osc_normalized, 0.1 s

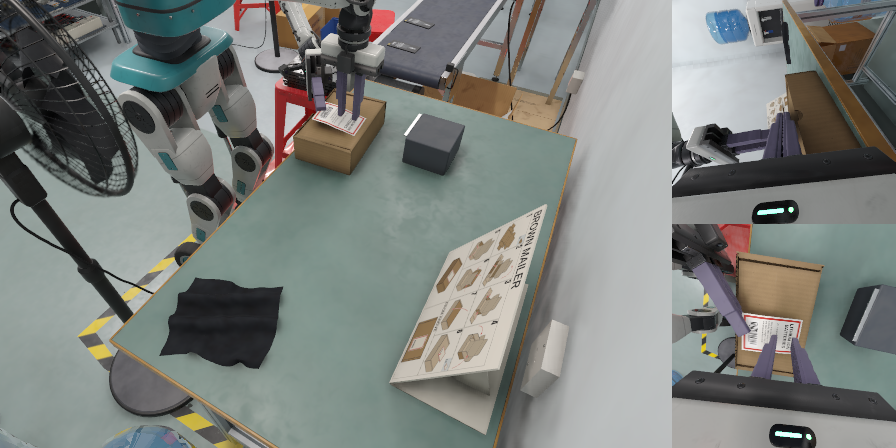R 506 -44 830, -3 0 -100, 100 -3 -3, 26. L 425 -28 809, 51 -86 -7, -4 6 -100, 0. Base. Camera 813 -830 1390, -26 60 -75, 92 40 0

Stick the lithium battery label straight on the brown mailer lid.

[0.000, 0.005, -0.041, 0.000, 0.000, 0.000, 0.60, 0.000, -0.002, -0.003, 0.000, 0.000, 0.000, 1.00, 0.000, 0.000, 0.000]
